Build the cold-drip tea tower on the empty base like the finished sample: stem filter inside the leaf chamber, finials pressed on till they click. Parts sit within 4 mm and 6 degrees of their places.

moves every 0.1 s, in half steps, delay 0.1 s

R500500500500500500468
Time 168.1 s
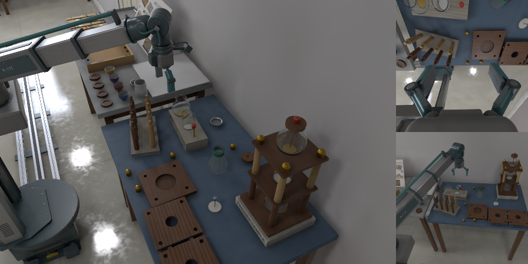C542 R468665500500600500546500411096e445616502

R506498497500504500500
R515498494500508500500
R534512485500516500500
R555538477500526500500
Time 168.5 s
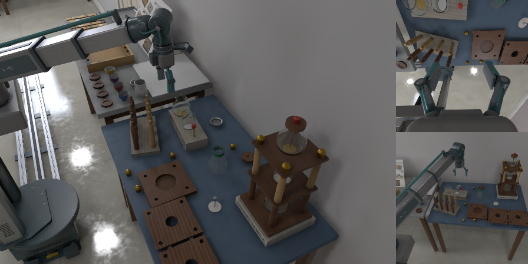C542 R470665499500600500543500410073e445615502

R572564469500532500500
R584582465500536502500
R589590462500538502500
R591592460500538500500
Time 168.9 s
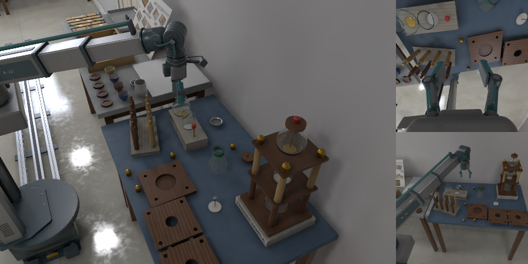C542 R484677493499600500523500403064e460626496

R591592458500538500500
R589592458500538500500
R589594458500538500500
R589596460498538498500
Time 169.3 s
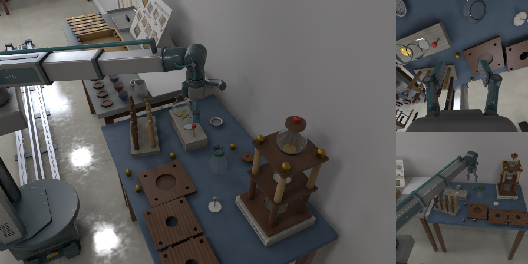C542 R499693486499600501501501400064e475640490

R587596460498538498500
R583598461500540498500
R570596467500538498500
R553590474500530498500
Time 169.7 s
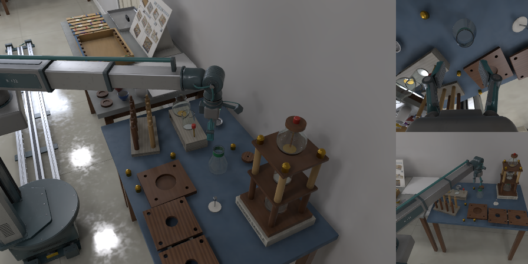C542 R513710480499600500478500402064e489654484

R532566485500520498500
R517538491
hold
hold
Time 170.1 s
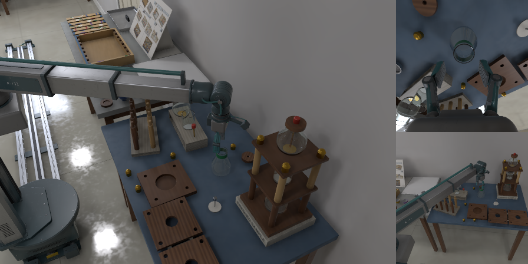C542 R518718478500600500469500405064e493662482

hold
R504500497
R524498484
R547498466
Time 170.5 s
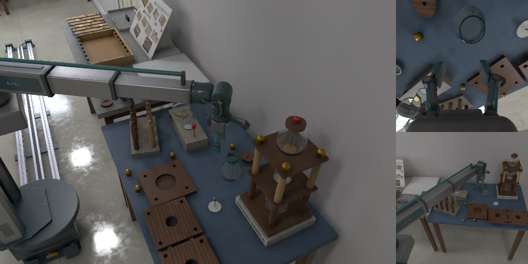C542 R518718477500600500469500405064e494662481

R562500456
R560500456
R540500470
hold
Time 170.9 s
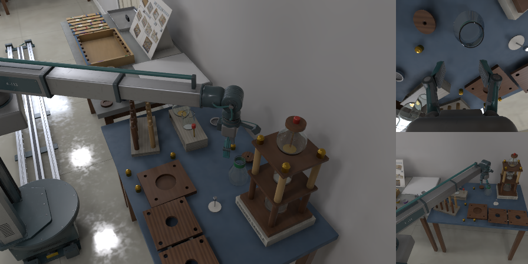C542 R528718470500600500470500405064e504662475

hold
hold
hold
R518500487
R535500474
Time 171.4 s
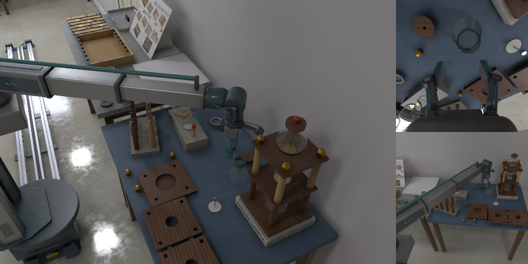C542 R529718469500600500470500405064e504662474

R545500465
R542502467
R529500477
R515500490
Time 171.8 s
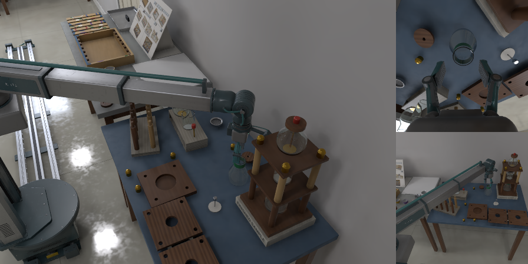C542 R536718464500600500470500405064e512662469

R506500497498500498500
R500500500
hold
R500500500500500500500
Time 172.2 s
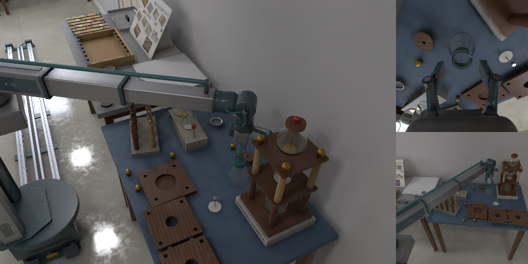C542 R537718463501600499470500405064e512662469

R500512500
R500532500
R500550500
R500556500502500502500
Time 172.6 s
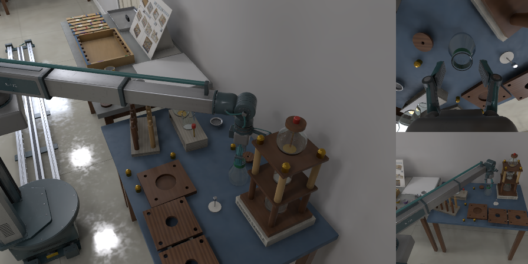C542 R537722463500600500470500405064e512665469

R498546500
R500526500
hold
hold
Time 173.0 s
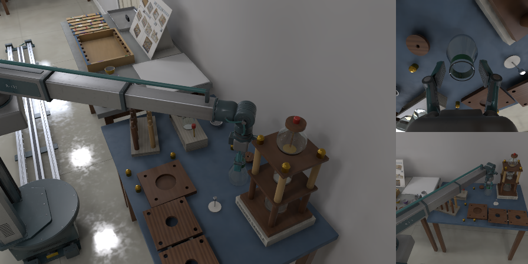C542 R537728463500600500470500405064e512671469

hold
R500500500500500500475
hold
hold
hold
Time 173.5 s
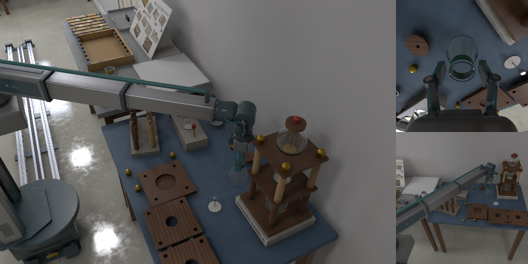C542 R537728463500600501470500405052e512671469

hold
hold
R498498500
R492484499498500500494
R480470499
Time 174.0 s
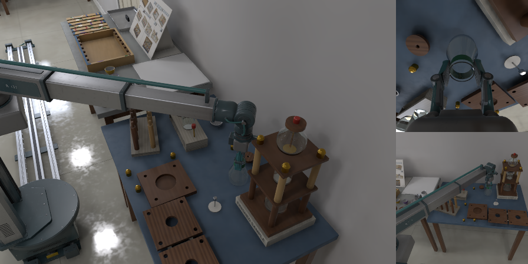C542 R537728463500600501470500405044e512671469

R449462496
R418464494
R391470490
R377476491
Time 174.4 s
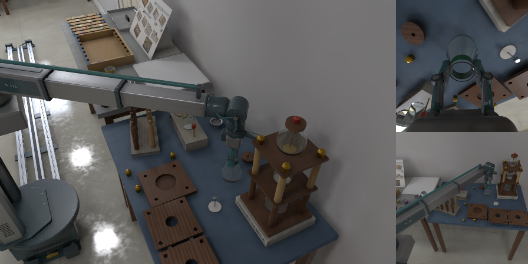C542 R525722463500600500470500405044e501665469

R369482490
R367484490
R367486490
R367486488
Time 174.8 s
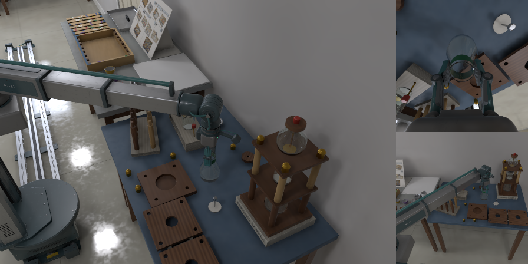C542 R503719461500600500470500405044e479663468

R368488486
R368490486
R373494487
R379498486
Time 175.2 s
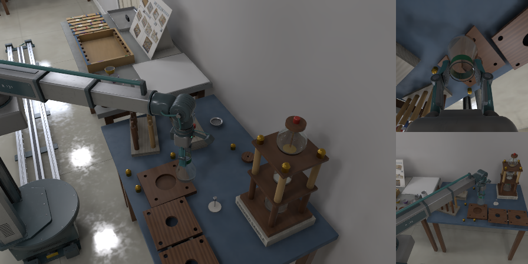C542 R480718458500600500470500405044e456661466

R403510489
R430520493
R461520496
R483512497
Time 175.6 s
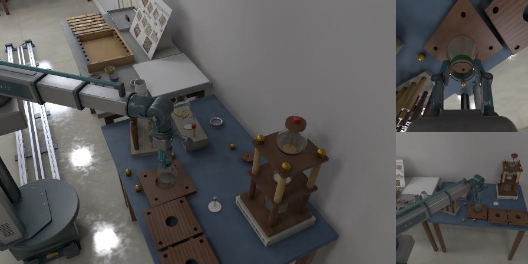C542 R466720457500600500470500405044e443663465

R496504499
hold
hold
hold
R500508502
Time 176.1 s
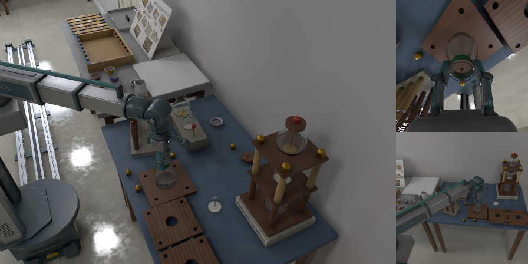C542 R466721456500600500470500405044e443664465

R500520502502500500500
R500532500
R500536500
R500526500
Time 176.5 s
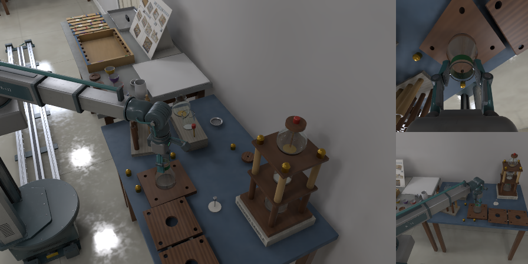C542 R466725457500600500470500405044e443668465

R500514500
hold
hold
R500502500500500500513
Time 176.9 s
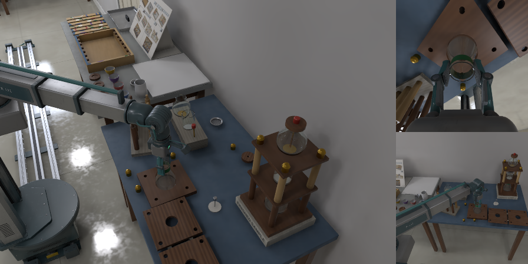C542 R466727457500600501470500405044e443669465

hold
hold
hold
R500494500
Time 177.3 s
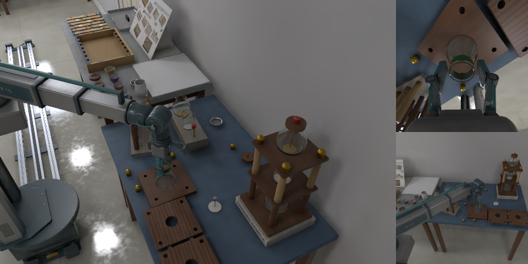C542 R466727457500600501470501405057e443669465

R500470500
R497444505
R483426523500504498500
R468424543500510498500
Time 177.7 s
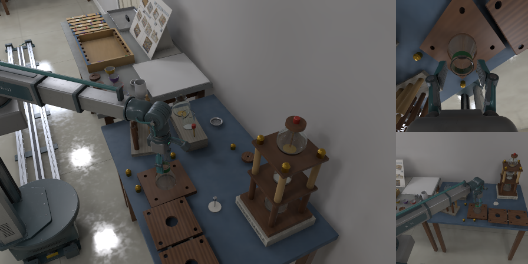C542 R465720458500600501469501405057e442663466

R448432571500514498500
R433440589500516498500
R423448603500516498500
R419454608500516500500
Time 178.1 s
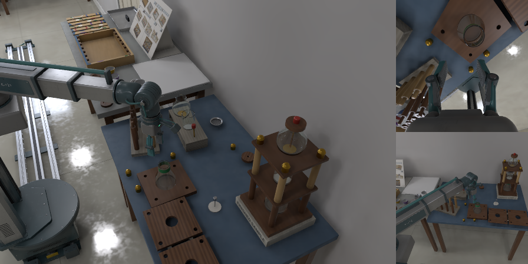C542 R455709471502600500461501408057e430654478

R418460610500516502500
R418466610500516502500
R418472610500516502500
R423480603502516502500
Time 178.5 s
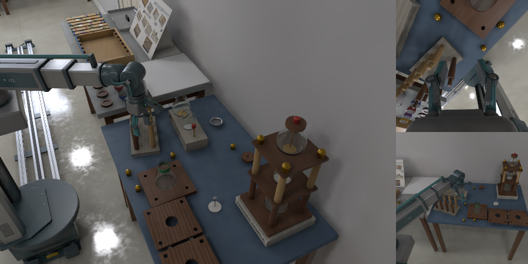C542 R443703488501600500454500411057e420650491

R436496585502514502500
R455518562502512502500
R475546534
R490570516
